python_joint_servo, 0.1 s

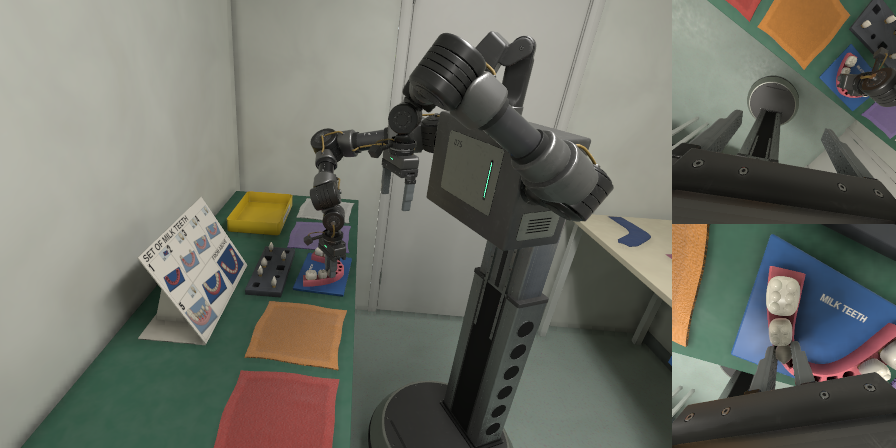R joints 74 42 -111 113 -64 -24 148, 396 -282 850, 1 0 -100, 18 -98 0, 20. L joints 125 -6 -88 118 -71 29 -140, 313 -47 1213, 0 0 -100, 0 -100 0, 110. Torso joints 843. Base. Camera 804 818 1588, -32 -85 -43, -94 33 6
right.servo_j([1.293, 0.730, -1.945, 1.975, -1.123, -0.410, 2.584])
right.gripper.move(0.020)
left.servo_j([2.175, -0.113, -1.529, 2.055, -1.234, 0.507, -2.443])
left.gripper.move(0.110)
torso.move(0.843)
base.move(0.000, 0.000, 0.000)

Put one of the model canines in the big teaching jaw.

right.servo_j([1.286, 0.730, -1.946, 1.969, -1.115, -0.411, 2.576])
right.gripper.move(0.000)
left.servo_j([2.175, -0.113, -1.530, 2.052, -1.234, 0.508, -2.446])
